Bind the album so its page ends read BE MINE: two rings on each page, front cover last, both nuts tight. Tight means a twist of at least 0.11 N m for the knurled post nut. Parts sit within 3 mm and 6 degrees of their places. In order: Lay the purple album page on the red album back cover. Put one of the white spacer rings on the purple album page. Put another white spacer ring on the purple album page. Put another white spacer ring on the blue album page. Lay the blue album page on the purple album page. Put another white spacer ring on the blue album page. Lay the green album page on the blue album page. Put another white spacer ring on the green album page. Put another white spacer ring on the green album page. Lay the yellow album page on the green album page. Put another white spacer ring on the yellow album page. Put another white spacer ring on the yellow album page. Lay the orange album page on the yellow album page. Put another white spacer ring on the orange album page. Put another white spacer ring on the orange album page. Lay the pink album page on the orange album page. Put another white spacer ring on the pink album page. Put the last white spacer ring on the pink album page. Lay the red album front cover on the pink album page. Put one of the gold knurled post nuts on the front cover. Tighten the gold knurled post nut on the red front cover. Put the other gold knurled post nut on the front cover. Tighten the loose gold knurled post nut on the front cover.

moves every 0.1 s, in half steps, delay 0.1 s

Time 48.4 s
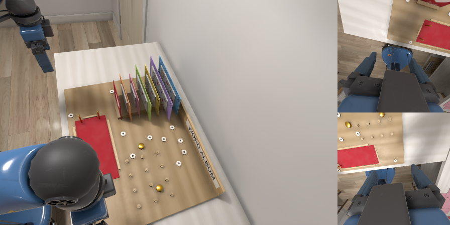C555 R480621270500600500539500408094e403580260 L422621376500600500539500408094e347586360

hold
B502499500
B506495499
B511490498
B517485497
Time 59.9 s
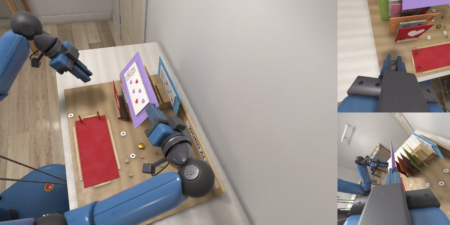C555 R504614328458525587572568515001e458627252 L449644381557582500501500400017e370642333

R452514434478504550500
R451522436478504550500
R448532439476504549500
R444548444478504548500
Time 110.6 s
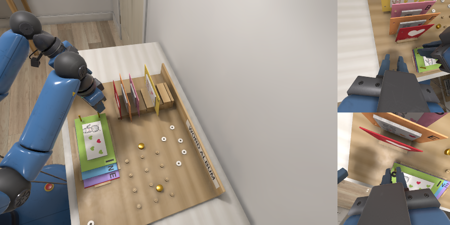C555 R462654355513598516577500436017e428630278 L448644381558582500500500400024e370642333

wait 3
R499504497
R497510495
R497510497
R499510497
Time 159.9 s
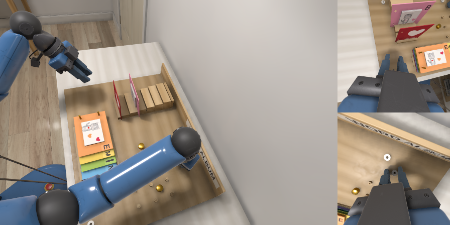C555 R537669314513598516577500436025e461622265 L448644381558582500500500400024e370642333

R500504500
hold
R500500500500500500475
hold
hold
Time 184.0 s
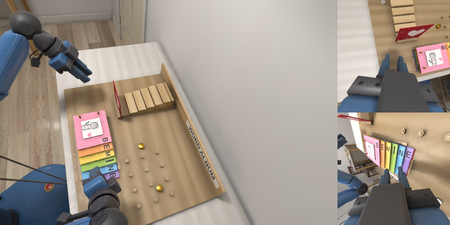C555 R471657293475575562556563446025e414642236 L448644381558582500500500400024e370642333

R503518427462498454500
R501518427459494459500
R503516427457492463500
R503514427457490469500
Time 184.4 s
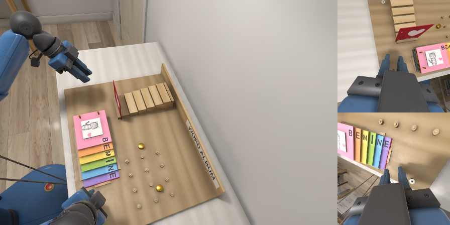C555 R471661277501593536572524435025e403642233 L448644381558582500500500400024e370642333

R501510437464492476500
R502506454473494481500
R502504475484498491500
R500502494494500498500
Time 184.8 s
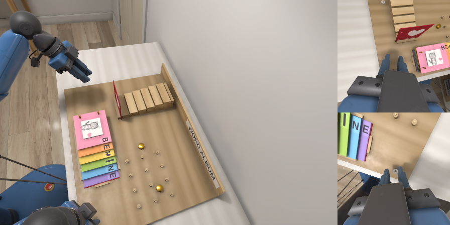C555 R471662266513598516577500436025e398641230 L448644381558582500500500400024e370642333

hold
hold
R500500500
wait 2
R500512500
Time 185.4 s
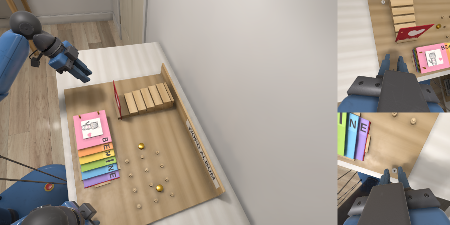C555 R472663267513598516577500436025e398641230 L448644381558582500500500400024e370642333

R500524500
R500528500
R500524500
R498518499
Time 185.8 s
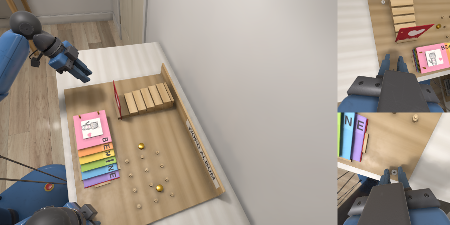C555 R472667267513598516577500436025e396641229 L448644381558582500500500400024e370642333

R500510500
R500504500
hold
R500500500500500500475
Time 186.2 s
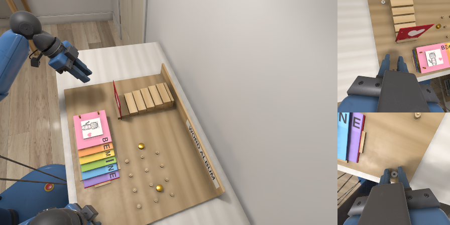C555 R472670267513598516577500436025e395641229 L448644381558582500500500400024e370642333

hold
hold
hold
hold
hold
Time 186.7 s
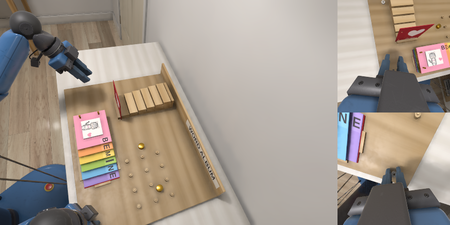C555 R472670267513598516577500436016e395641229 L448644381558582500500500400024e370642333

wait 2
R498478514
R496460532
R495464561
R492478590
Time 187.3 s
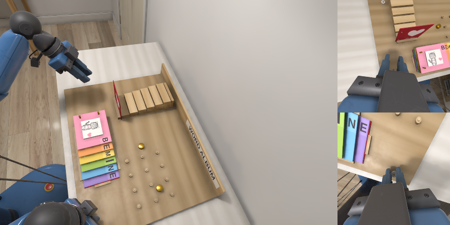C555 R471664272513598516577500436016e401641230 L448644381558582500500500400024e370642333

R488484601
R487484605
R487482605504500499500
R490482604505500497500
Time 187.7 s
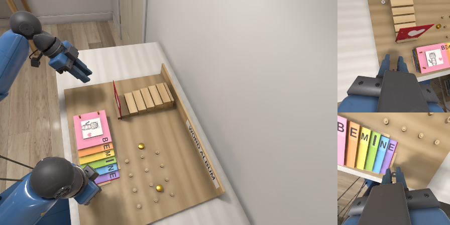C555 R468660294514598515577499436016e412642237 L448644381558582500500500400024e370642333

R490482602505500497500
R488484603
R488484603
R490482604502498501500
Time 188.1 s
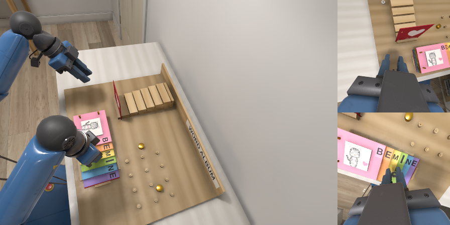C555 R466657317515597518577500436016e421640252 L448644381558582500500500400024e370642333

R490482602
R488484601499500502500
R488484601497500503500
R489484597
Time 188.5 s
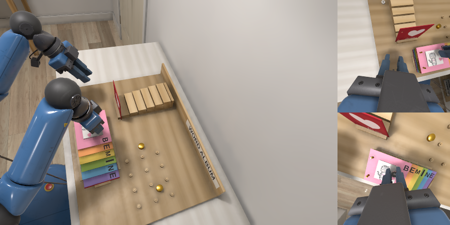C555 R463653340514598517577500436016e426634270 L448644381558582500500500400024e370642333

R492498575
R495512549500500500500
R497512522
hold
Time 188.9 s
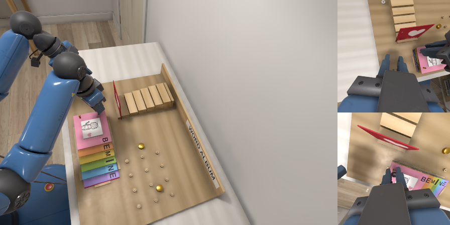C555 R462654355513598515577500436016e427630278 L448644381558582500500500400024e370642333

hold
hold
hold
hold
hold
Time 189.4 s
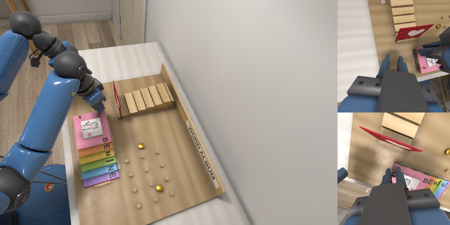C555 R462654355513598516577500436016e427630278 L448644381558582500500500400024e370642333

R501504498
R501508496
R501510498
R500510500
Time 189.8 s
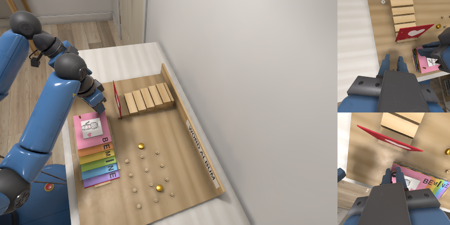C555 R462655355513598516577500436016e427630277 L448644381558582500500500400024e370642333

R500512500
R500514500
R498516499
R500522500
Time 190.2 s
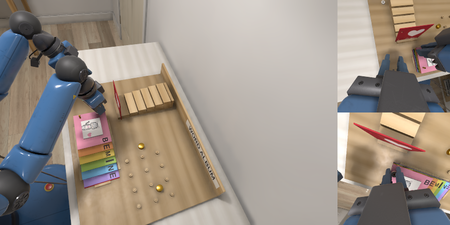C555 R462658355513598516577500436016e427631277 L448644381558582500500500400024e370642333

hold
hold
hold
hold
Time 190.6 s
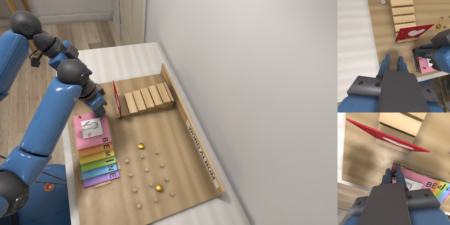C555 R462660355513598516577500436016e427631276 L448644381558582500500500400024e370642333

R500500500
R500500500500500500510
R500500500500500500508
hold
hold
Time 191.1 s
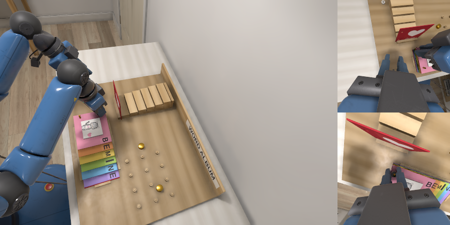C555 R462660355513598516577500436026e427631276 L448644381558582500500500400024e370642333

R501484498
R501458498
R509450486509492499500
R522462465521478494500
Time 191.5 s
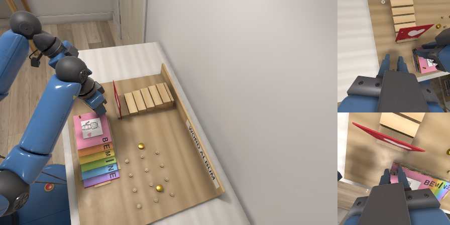C555 R462653355514598517578500437024e428631276 L448644381558582500500500400024e370642333

R532476447530468491500
R534482442535466490500
R534484442535466490500
R533484443533466488500
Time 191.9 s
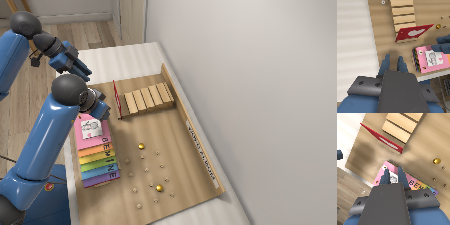C555 R469648343513590543590507458024e426638258 L448644381558582500500500400024e370642333

R533486443533466488500
R533484443535466490500
R531484443535466490500
R529484442533466490500
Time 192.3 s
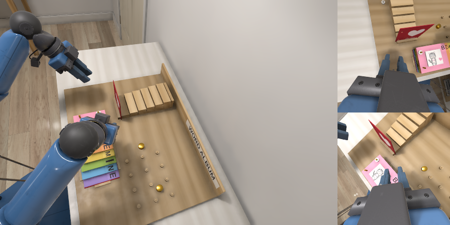C555 R476644330505574567599507485024e421641244 L448644381558582500500500400024e370642333

R525484447529468488500
R520486458524476491500
R512490475516484495500
R506496489
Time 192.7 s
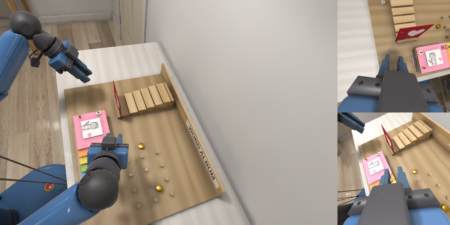C555 R482641319494558581600501507024e421642240 L448644381558582500500500400024e370642333

hold
R499500502500500500500
hold
hold
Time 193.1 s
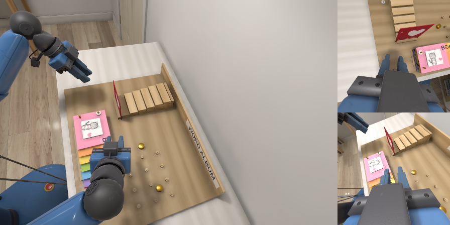C555 R482641319493557582600500509024e421642240 L448644381558582500500500400024e370642333

hold
L520506515502504507500
L543514531503510511500
L560520542504516514500
L570522550503518516500
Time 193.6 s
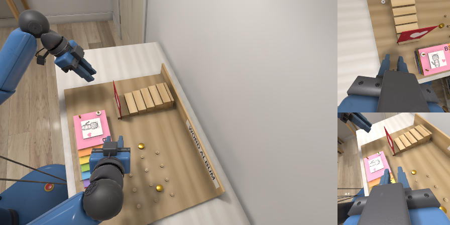C555 R482641319493557582600500509024e421642240 L455646386553585498495501400024e379642342

L574522551505518518500
L576522550505518516500
L578522544505518516500
L581522537505518518500
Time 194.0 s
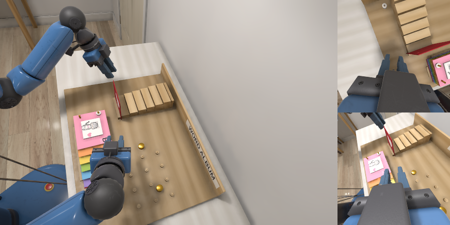C555 R482641319493557582600500509024e421642240 L472652397541591494480503402024e397637357

L584524527506518519500
L586524519507518517500
L589522512505518516500
L588522507505518516500
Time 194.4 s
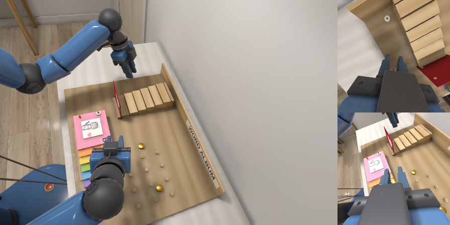C555 R482641319493557582600500509024e421642240 L491657403526596493466502406024e416627365

L587520503505516516500
L585520502506516514500
L573518503505514512500
L554514501503510509500
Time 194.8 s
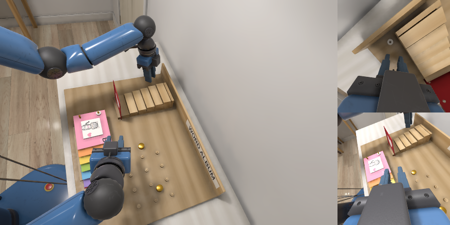C555 R482641319493557582600500509024e421642240 L510662403513599494454500411024e435611369

L529506501503506505500
L509500499
hold
hold
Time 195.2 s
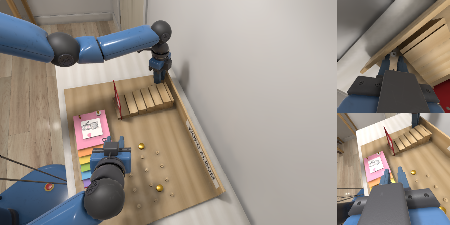C555 R482641319493557582600500509024e421642240 L515663403508599494450499413024e439605370

hold
hold
L499512502
L499524502
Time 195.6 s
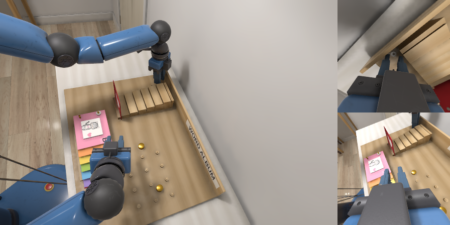C555 R482641319493557582600500509024e421642240 L515664403509599494450500413024e439605370

L497526501
L498522499
L498518499
L500510500
